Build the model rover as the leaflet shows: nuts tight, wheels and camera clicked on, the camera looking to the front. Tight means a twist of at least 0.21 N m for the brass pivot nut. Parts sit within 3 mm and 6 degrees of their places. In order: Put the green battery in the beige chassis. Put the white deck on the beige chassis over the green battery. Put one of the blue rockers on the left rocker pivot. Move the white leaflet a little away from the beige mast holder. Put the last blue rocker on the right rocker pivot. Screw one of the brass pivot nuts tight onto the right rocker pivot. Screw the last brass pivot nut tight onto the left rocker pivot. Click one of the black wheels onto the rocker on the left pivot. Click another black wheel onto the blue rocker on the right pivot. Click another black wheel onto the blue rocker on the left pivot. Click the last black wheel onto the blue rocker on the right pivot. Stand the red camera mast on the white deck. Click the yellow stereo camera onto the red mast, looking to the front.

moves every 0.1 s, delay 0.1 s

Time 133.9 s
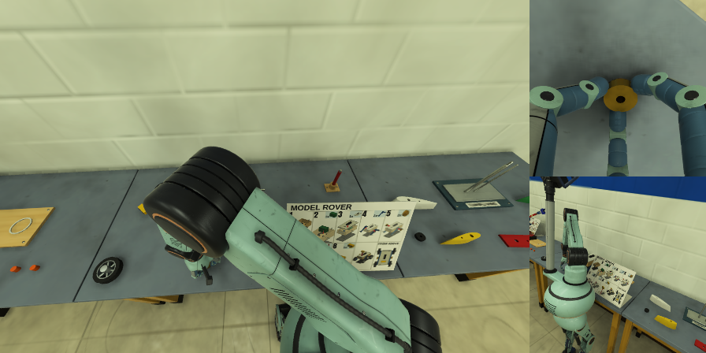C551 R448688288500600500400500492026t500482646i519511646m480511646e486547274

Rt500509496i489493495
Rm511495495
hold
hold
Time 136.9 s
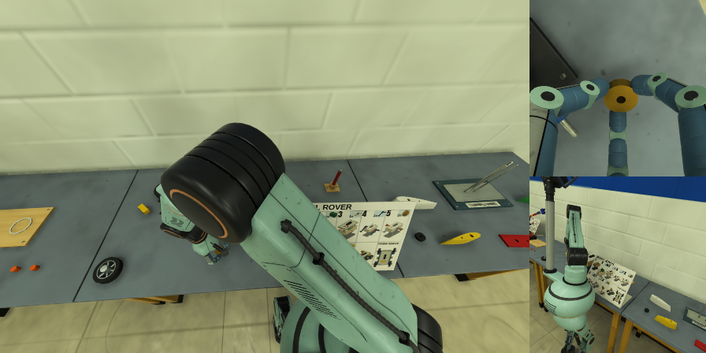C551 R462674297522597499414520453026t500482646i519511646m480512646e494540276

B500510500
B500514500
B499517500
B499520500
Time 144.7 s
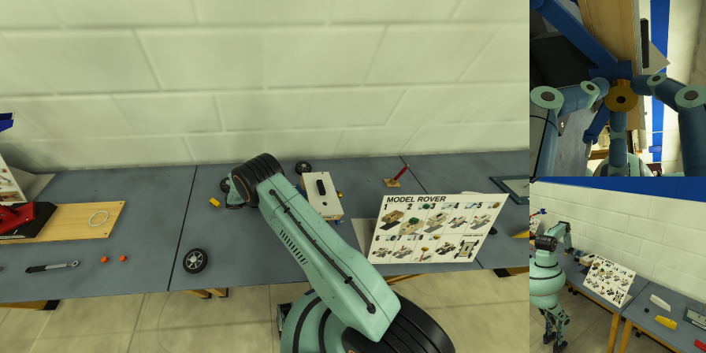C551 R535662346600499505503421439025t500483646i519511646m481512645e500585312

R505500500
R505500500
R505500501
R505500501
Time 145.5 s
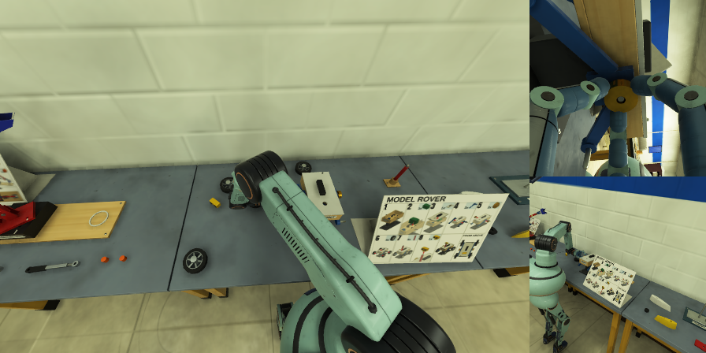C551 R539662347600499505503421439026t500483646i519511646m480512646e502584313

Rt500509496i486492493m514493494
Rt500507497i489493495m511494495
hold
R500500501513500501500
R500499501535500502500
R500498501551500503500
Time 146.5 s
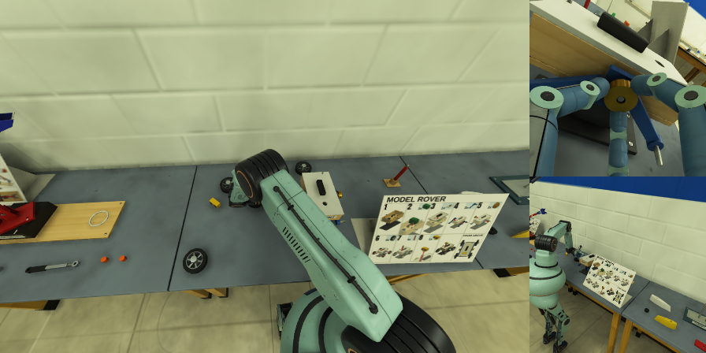C551 R539661347600502505505519402026t500483646i519511646m480512646e502582313

R500498499557500504500
R500498499557500504500i483492492
R500498498557501504500
R500499498557501504500
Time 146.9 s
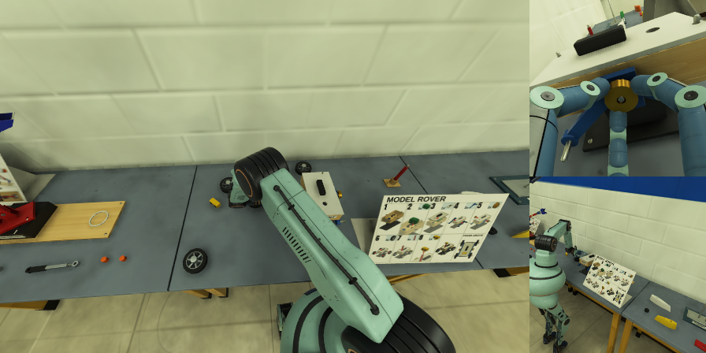C551 R539661346600503506501587450025t500483646i519511646m480512646e502581312

R500500498558501504500
R500500497558500504500
R500501497558500503500
R500501498558501504500
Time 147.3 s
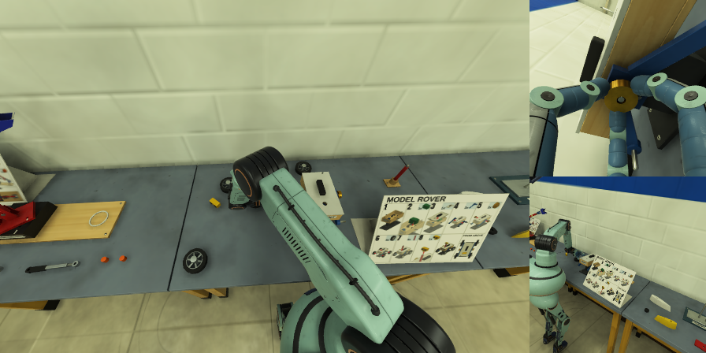C551 R539661345600502508496594533025t500483646i519512646m480512646e501580312

R500501498558501504500
R500502498557500504500
R500502499557500504500
R500502499558500504500
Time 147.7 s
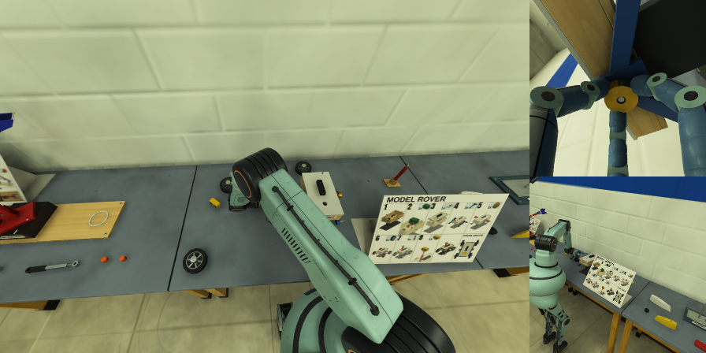C551 R539661345600501509492535593025t500483646i519511646m480512646e501581311

R500502500557501504500
R500502501557501504500
R499502501558500503500
R499502501558500503500
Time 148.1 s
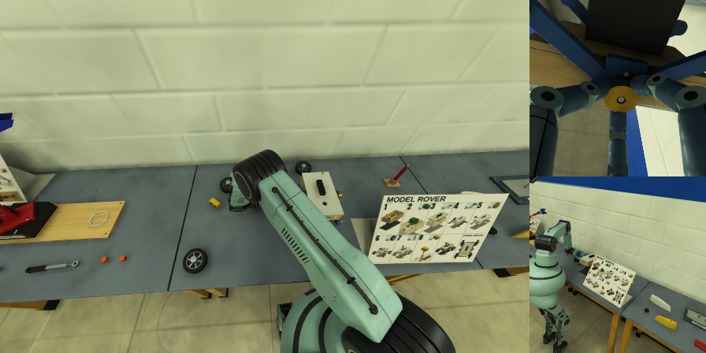C551 R539662345600499508493452587025t500483646i519511646m480512646e501583312

R500502502557500504500
R499501502557500504500
R499501502558500504500
R500500502545500503500
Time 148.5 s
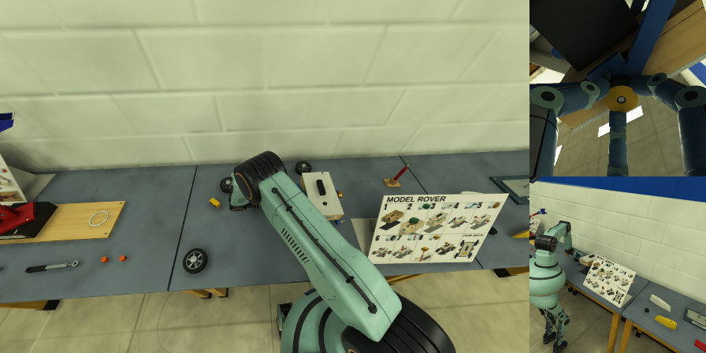C551 R539663346600499506498402521026t500483646i519511646m480512646e501584313

R500500501522500501500t500508497i485493493m514494494
R500500501506500500500t500507497i487494494m511495495
Rt500508497i485493493m513494494
Rt500509496i484493492m515492493
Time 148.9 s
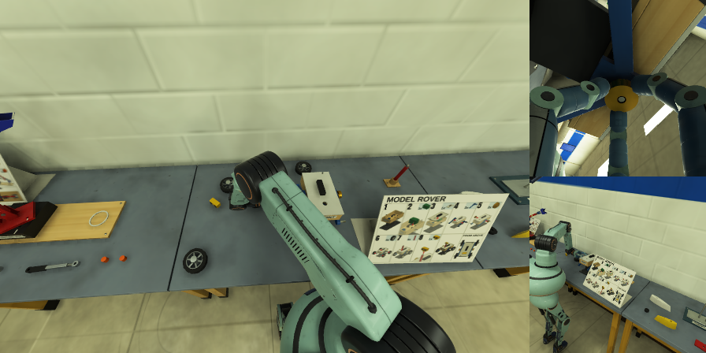C551 R539663346600499506499400501026t500483646i519511646m480512646e501585313

R500499500500499500500t500505498i492496497m508496497
R499497500500499501500t500500499i500500501m501500500
R499496500487499501500t500498500i502501500m498501500
R499497500464500498500t500497500i503503500m496503500
R500499500448500496500t500492499i506504499m493504500
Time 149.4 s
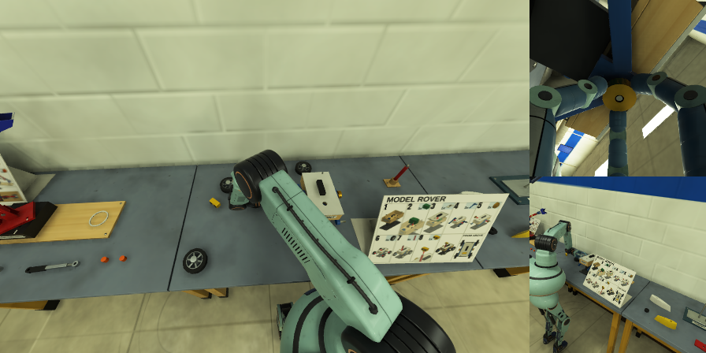C551 R539662346600501507500401516030t500479647i520511647m479513646e501582312

R500500500443500496500t500492499i504503500m496502500
R500500499442500496500t500493499i502501500m499500500
R500500500442500496500t500498500
R500500500442500496500
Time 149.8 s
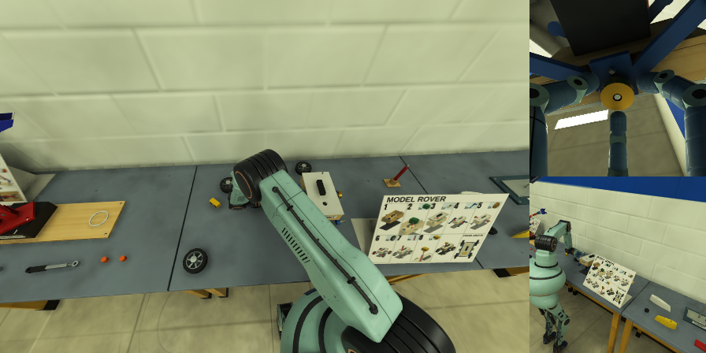C551 R539662346600500507494448585042t500470646i525514647m475515646e501583312

R500500500442500496500
R500500500442500497500
R500500500441500497500
R500500500442500496500
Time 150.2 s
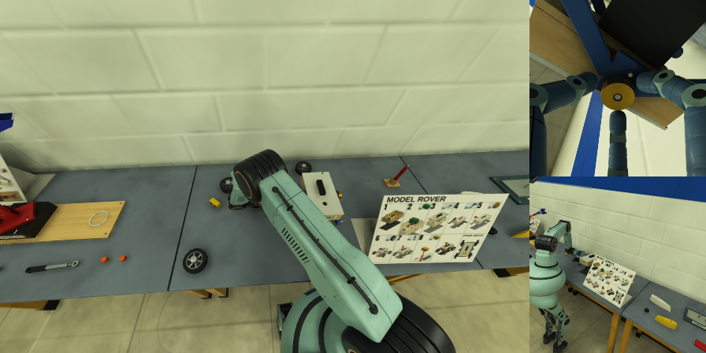C551 R539662346600501507493532595041t500471646i525514647m475514646e501582312

R500500500442500496500
R500500500442500496500
R500500500442499496500
R500500500442499496500
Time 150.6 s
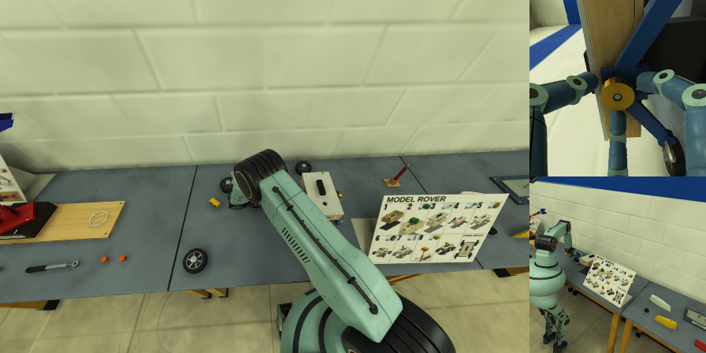C551 R539662346600501506497589546041t500471646i525514647m475514646e501582312

R500500500442500496500
R500500500442500496500
R500500500442500496500
R500500500442500496500
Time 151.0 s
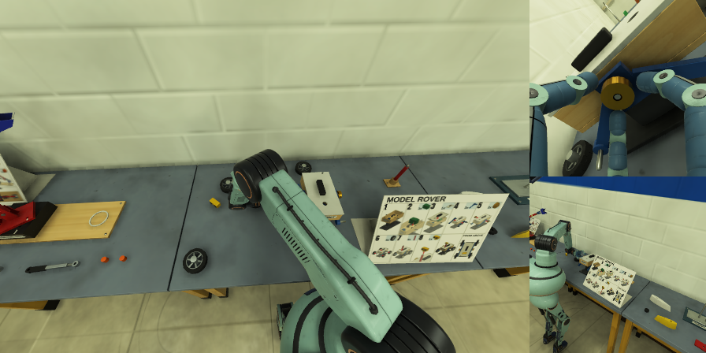C551 R539662346600500506503588452041t500471646i525514647m475514646e501582312

R500500500441500496500
R500500500442499497500
R500500500442499497500
R500500500442500496500
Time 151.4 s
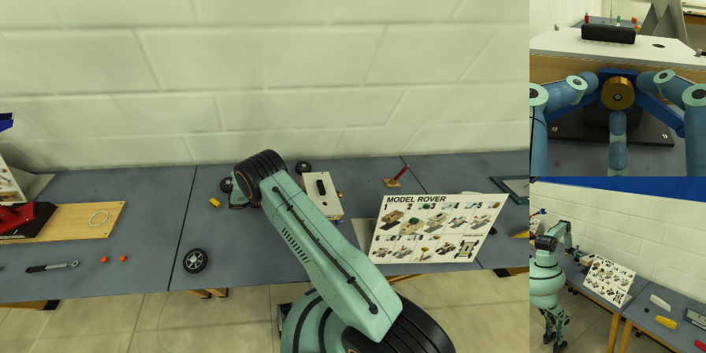C551 R539662346600501507506520402041t500471646i525514647m475514646e501582312

R500500500442500496500
R500500500442499496500
R500500500442499496500
R500500500455500497500
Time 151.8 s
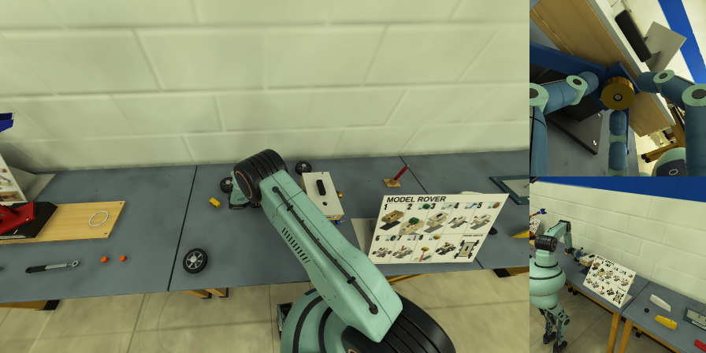C551 R539662346600500507506437423041t500471646i525514647m475514646e501583312

R500500500478500499500
hold
hold
Rt500504500i496498500m503498500
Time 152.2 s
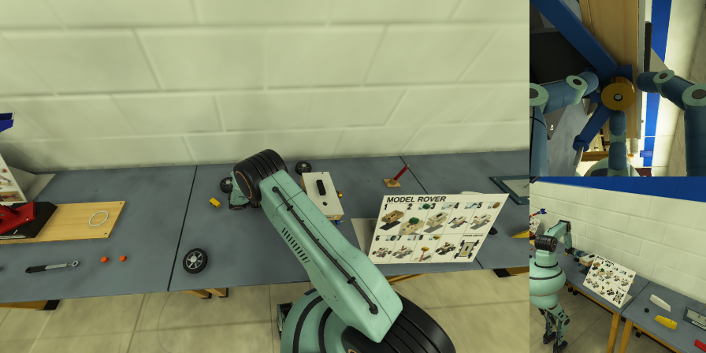C551 R539662346600501507504416445041t500471646i525514647m475514646e501582312

hold
Ri496498500
Rt500504501i496497500m503498501
Ri496497500m503498501
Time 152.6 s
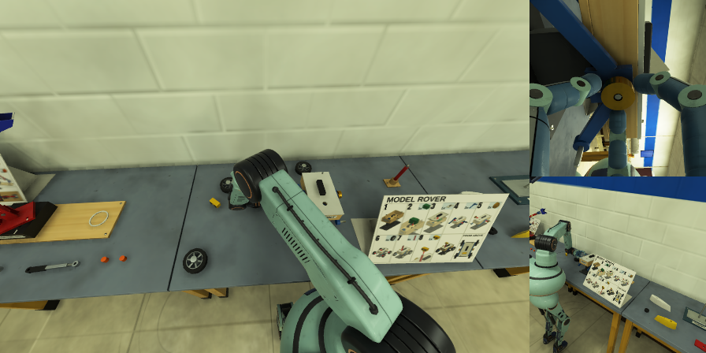C551 R539662346600501507504417445034t500475646i521512647m478513646e501582312

Rt500504500i496497500m504498500
Rt500506500i500500499m505497500
Rt500503499i497498499m503498499
Rt500506497i491495496m507496496
Rt500508496i487493495m510494495
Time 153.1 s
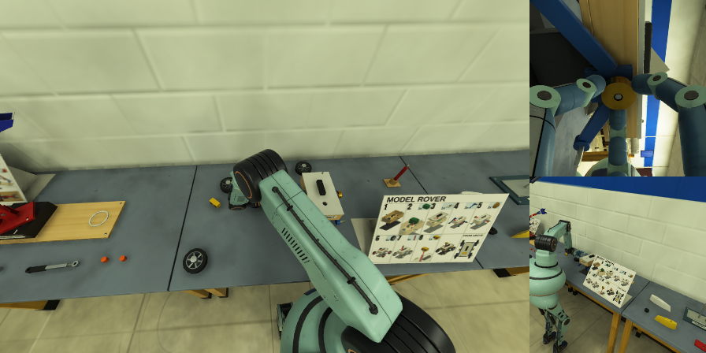C551 R539662346600501507504417445027t500479647i519511647m481511646e501582312

Ri488493495m510494495
Ri489494495
R500500500504500500500
R500500500524500502500
R500500500546501503500
R500500500556501504500
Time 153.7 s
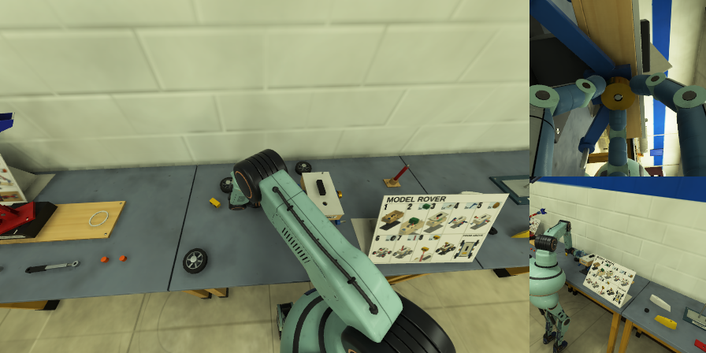C551 R539662346600501507505426433027t500479647i519511647m481511646e501582312

R500500500558500504500t500510496i487493494m512493494
R499500500558500503500i486493493m513492493
R499500500558501503500t500511495i485492493m514492493
R500500500559500504500
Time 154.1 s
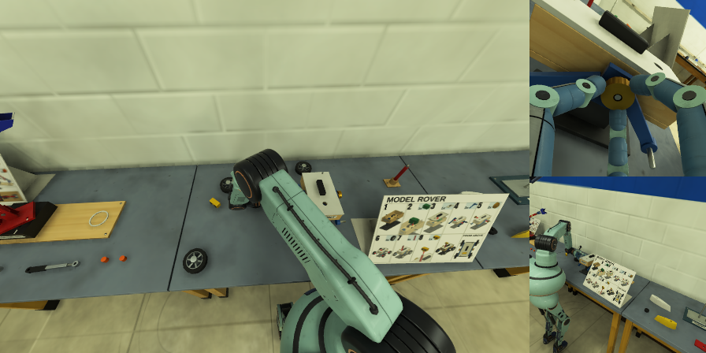C551 R539662346600500507507512401027t500479647i519510647m481511646e501583312

R500500500559500504500
R499500500558500504500
R499500500558500504500
R499500500558500504500
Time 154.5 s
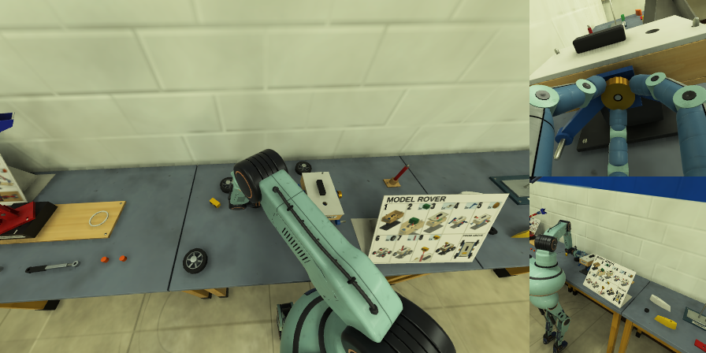C551 R539661346600500507503585447026t500479646i519510647m482511646e501582312

R499500500558501504500
R499500500558501504500
R499500500558500504500
R499500500559500504500
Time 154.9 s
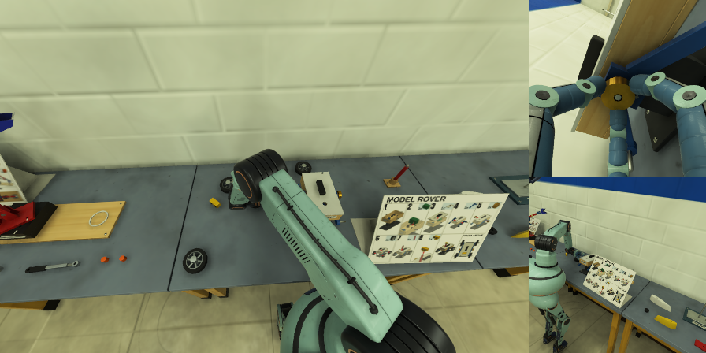C551 R539661346600500506498598519026t500479646i519510647m482511646e501582312

R499500500558500504500
R499500500557500504500i484493493m513491494
R499500500558500504500
R499500500559501504500t500508497i484499495m510490495
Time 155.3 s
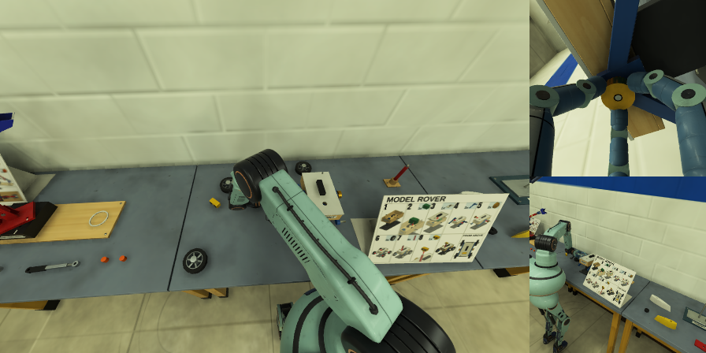C551 R539662346600501507493539592026t500479646i520508646m482512646e501582312

R499500500559501504500t500510496i483498493m512489493
R499500500558500504500
R499500500558500503500i483495492
R499499500558500503500
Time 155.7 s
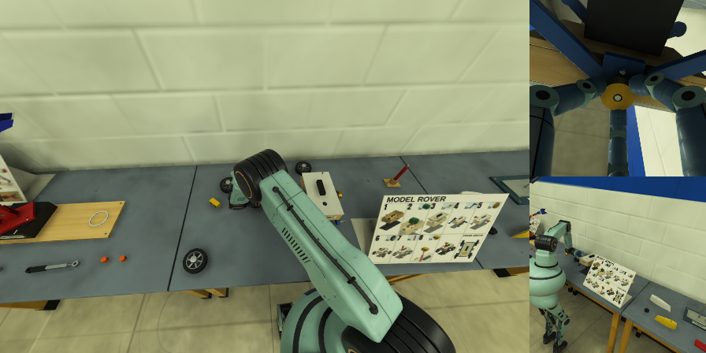C551 R539662346600501507494454589026t500479646i518510647m481511647e501583312

R499499500559500504500
R499500499558500504500
R499500499554500504500
R499500499533500502500
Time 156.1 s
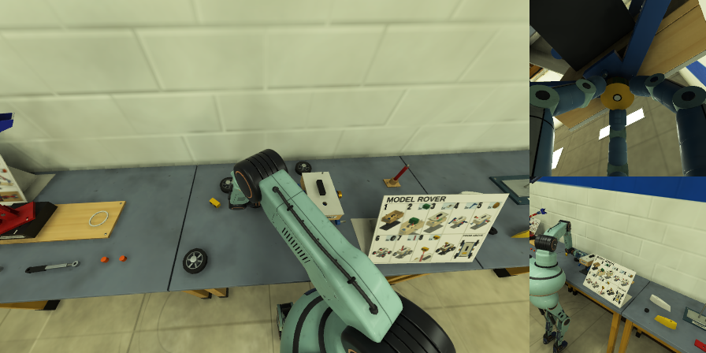C551 R539662346600501507498405531026t500479646i518511646m481511647e501582312

R499500499512500501500
R499500499502500500500
hold
Rt500508497i488496495m510493495
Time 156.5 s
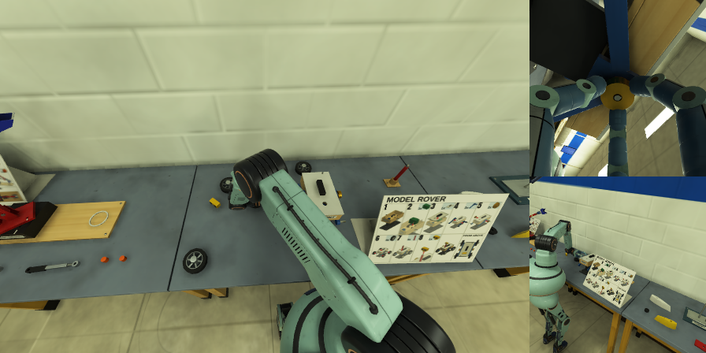C551 R539662346600501507501400501026t500479646i518511646m481511647e501582312

Rt500503499i496499499m504497499
R499500499496500500500t500499500i501501500m499500500
R499500500476500498500t500497500i503501500m497501500
R500500500454500497500t500495500i504502500m496502500
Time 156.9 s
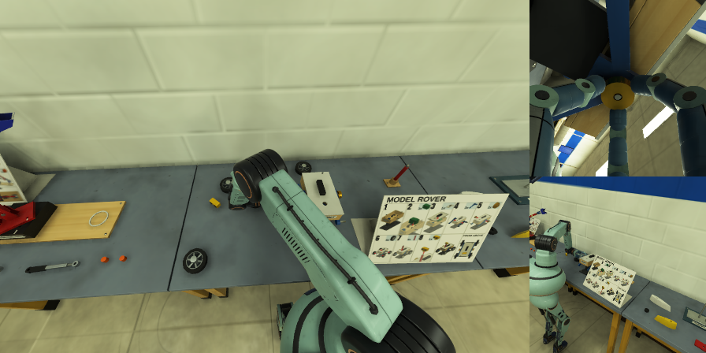C551 R539662346600500507499401516030t500477647i520512647m479512647e501582312

R500500500444500496500t500493499i506503499m495504499
R500500500442500496500t500495500m496502500
R500500500441500496500t500498500i503501500m498501500
R500500500441500496500
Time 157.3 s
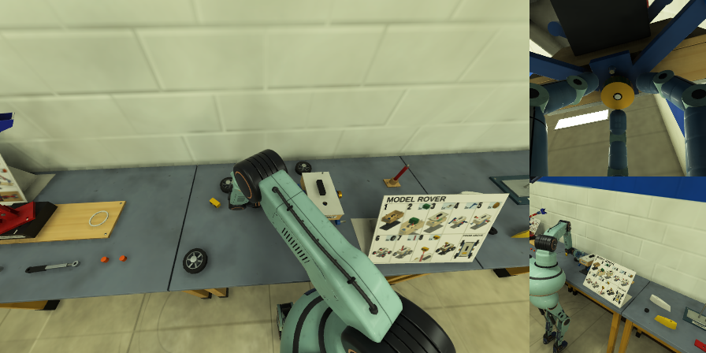C551 R539662346600500507494447585042t500471646i525515646m475514647e501583312

R500500500442500496500
R500500500442500496500
R500500500441500496500
R500500500442500497500
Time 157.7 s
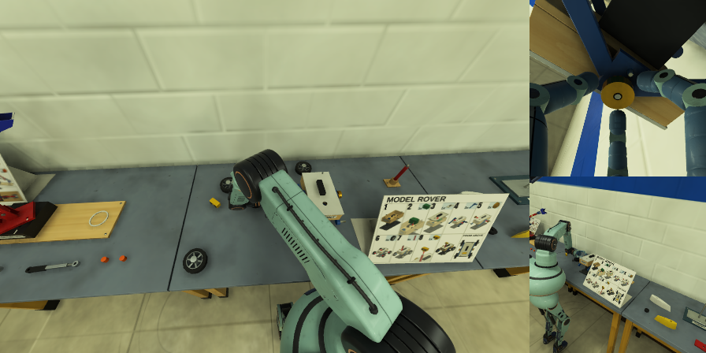C551 R539662346600500507493532595042t500471646i525514647m475514647e501583312

R500500500442500497500
R500500500442500496500
R500500500442500496500
R500500500443500496500
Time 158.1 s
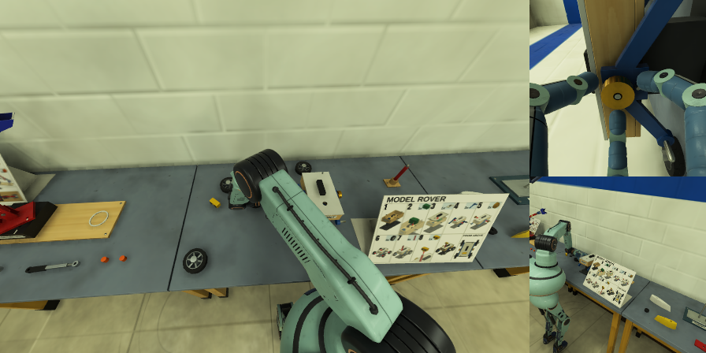C551 R539662346600501506497593536042t500471646i525514647m475514647e501582312

R500500500442499496500
R500500500442499496500
R500500500442500496500
R500500500442500496500
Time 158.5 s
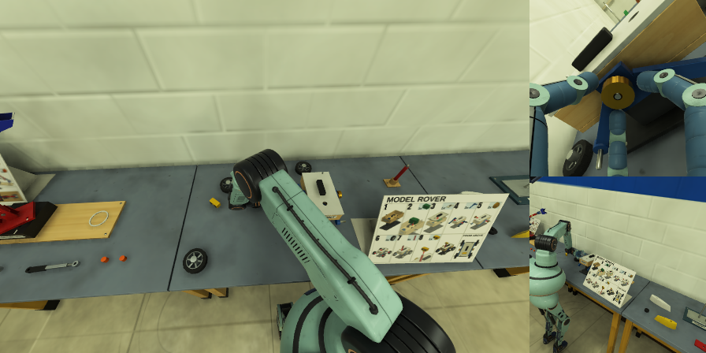C551 R539661346600500506503588452042t500471646i525514647m475514647e501582312

R500500500442500496500
R500500500441499496500
R500500500442499497500
R500500500441500496500
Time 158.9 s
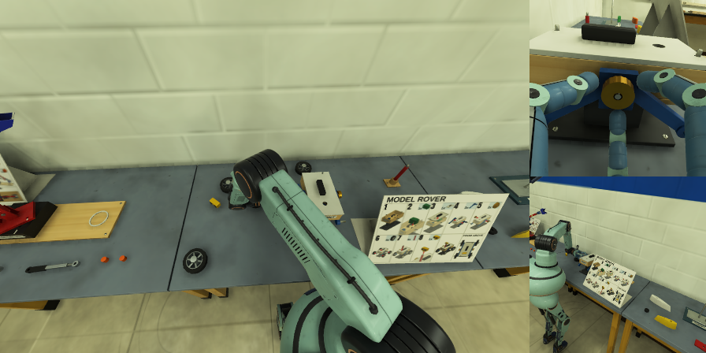C551 R539662346600501507507519402042t500471646i525514647m475514647e501582312

R500500500442500496500
R500500500442500496500
R500500500442500496500
R500500500446500497500
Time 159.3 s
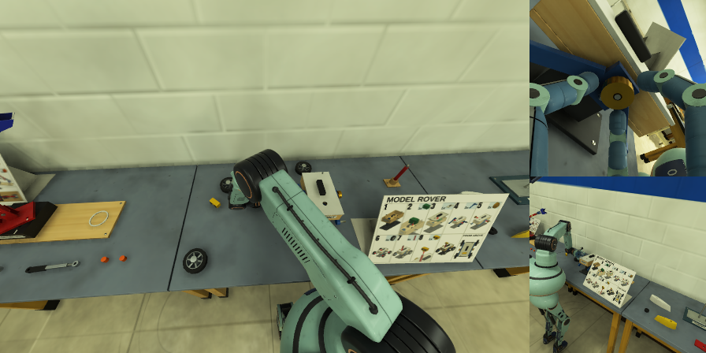C551 R539661346600500506505437422042t500471646i525514647m475514647e501583312

R500500500466500498500
hold
R500500500498499500500
hold
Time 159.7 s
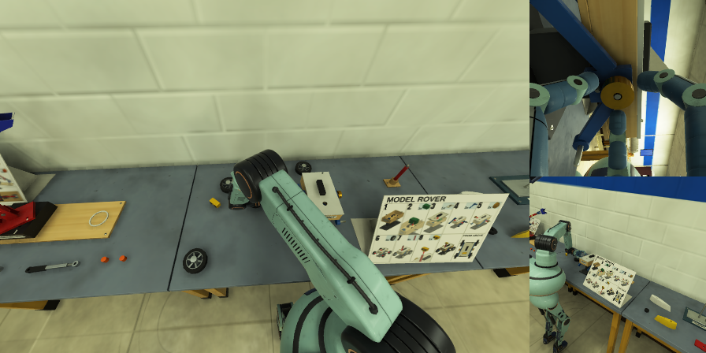C551 R539662346600500507504417445042t500471646i525514647m475514647e501583312

hold
Rt500505500i495498500m505497500
hold
Rt500505500i495498500m505497500
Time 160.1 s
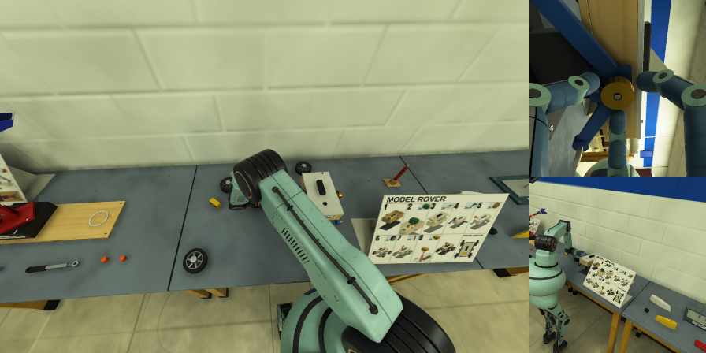C551 R539661346600500507504417445035t500475646i522513647m478513647e501582312

Rt500505500i495497500m505497500
Rt500505500i495497500m505497500
Rt500500501i495497500m501500500
Rt500502499i497498498m504498498
Rt500507497i492495496m510494495
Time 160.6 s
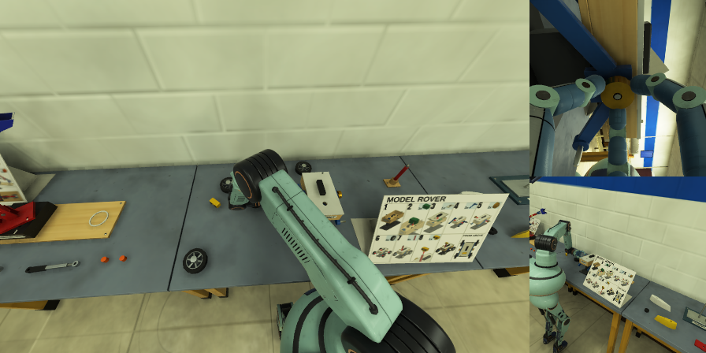C551 R539661346600500507504417445028t500478647i519511647m481511647e501582312

Rt500509496i490494494m512493494
hold
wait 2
R500500500504500500500
R500500500524501502500
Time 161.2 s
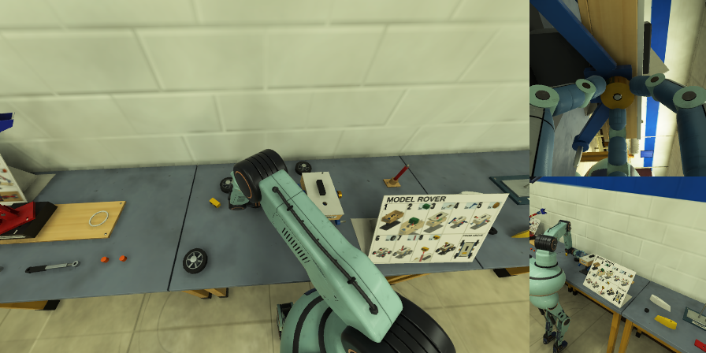C551 R539661346600500507504417444026t500479646i518511646m481511647e501582312

R500500500546501503500
R500500500556500504500
R500500500557500504500t500509496i488494495m512492494
R499500500558500504500t500510496i486494494m513491494
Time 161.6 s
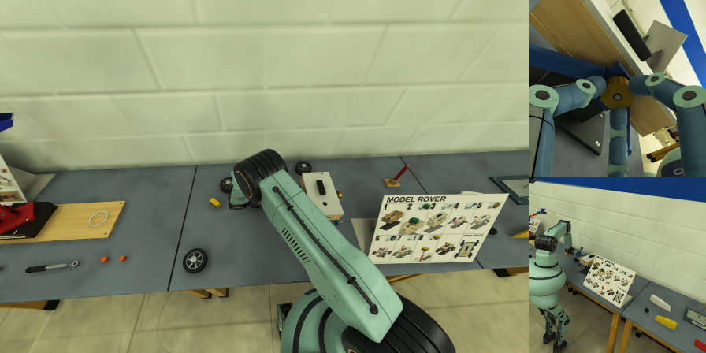C551 R539662346600501507507480402026t500479646i518510646m482511647e501582312

R499500500559501503500t500511495i486493493m513490493
R500500500559501503500
R500500500559500504500
R499500500559500504500
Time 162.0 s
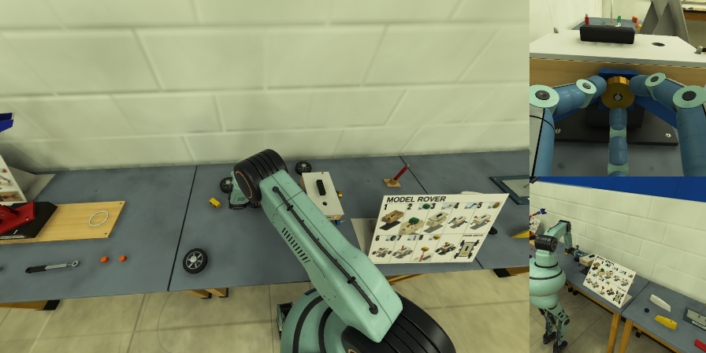C551 R539662346600501507505563422026t500479646i518510646m482511647e501582312

R499500500558500504500
R499500500558501504500
R499500500558501504500
R499500500558500504500
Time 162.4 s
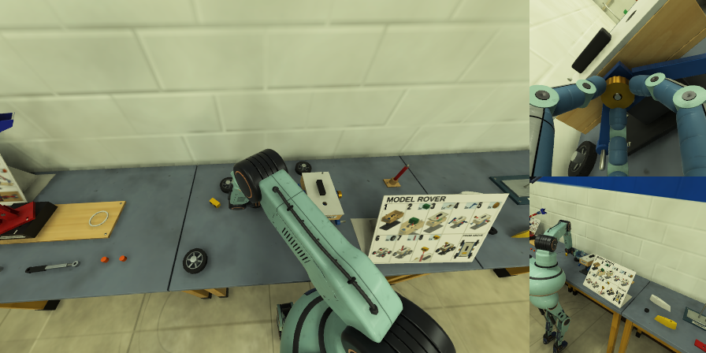C551 R539662346600501506499600498026t500479646i518510646m482511647e501582312

R499500500558500503500
R499500500559501504500
R499500500559501504500
R499500500558500504500
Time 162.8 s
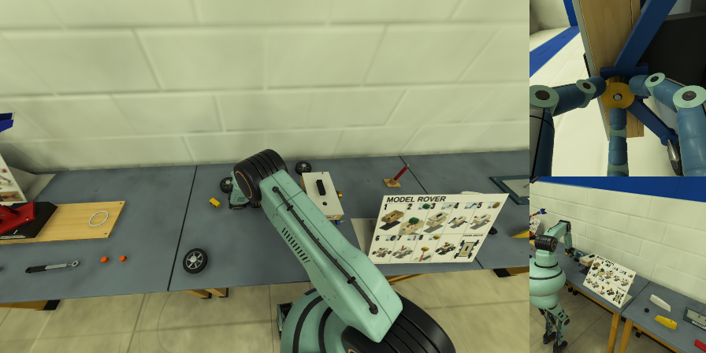C551 R539662346600501506495566575026t500479646i518510646m482511647e501582312

R499500500559500504500i486494494m513490493
R499500500558500504500
R499500500557500504500
R499500500558500504500
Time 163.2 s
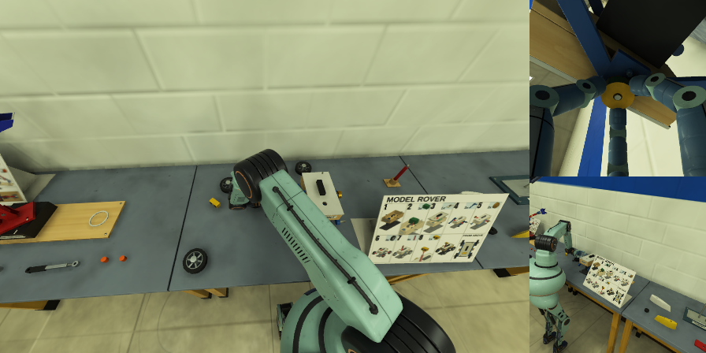C551 R539662346600501507493496600026t500479646i518510646m482511647e501582312

R499500500559500504500
R499500500559501504500
R499500500559501504500
R499500500558500504500
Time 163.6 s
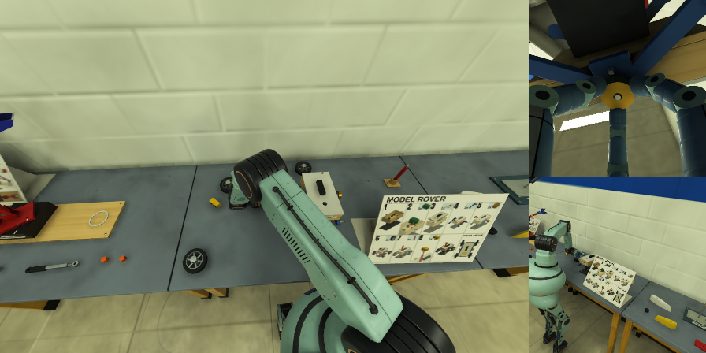C551 R539662346600501506497420560026t500479646i518510646m482511647e501582312

R499500500554500503500
R499500500534500502500
R499500500513500501500
hold
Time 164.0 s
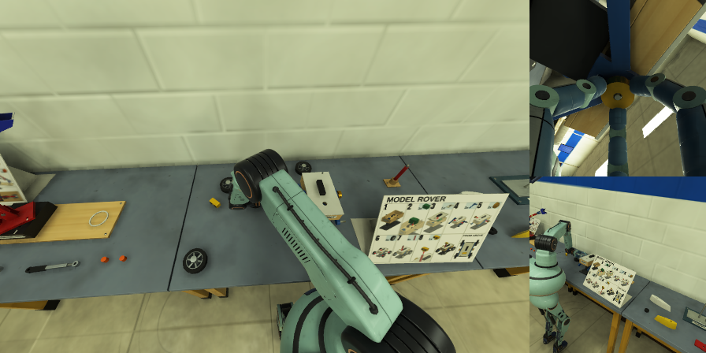C551 R539662346600501506501400502026t500479646i518511646m482511647e501582312

hold
Rt500508497i489495495m510492495
R499500500497500499500t500503499i496498499m503497499
R499500500478500498500t500499500i501501500m499501500
R499500500457500497500t500497500i503502500m498502500
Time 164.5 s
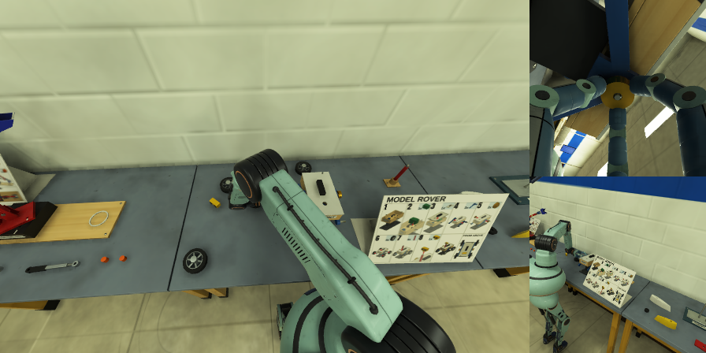C551 R539662346600500506500400503026t500479646i518511647m481511647e501582312

R499500499447500497500t500495500i505502500m496503500
R500500500445500497500t500493500i507503500m495504500
R500500500445500497500t500495500i505502500
R500500500445499496500t500498500i502501500m498501500
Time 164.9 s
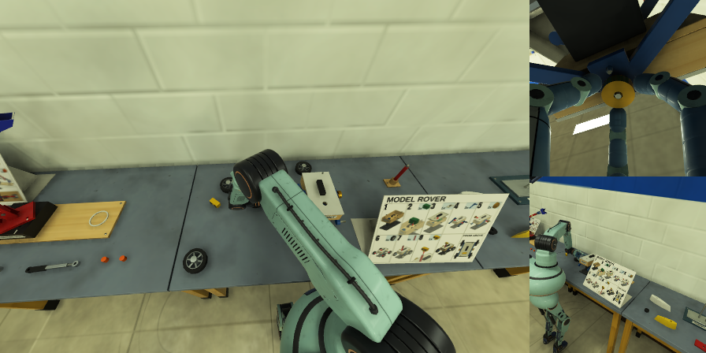C551 R539662346600501506496435576039t500472647i524514647m476514647e501582312

R500500500446499496500
R500500500445500496500
R500500500446500497500
R501500500446500497500
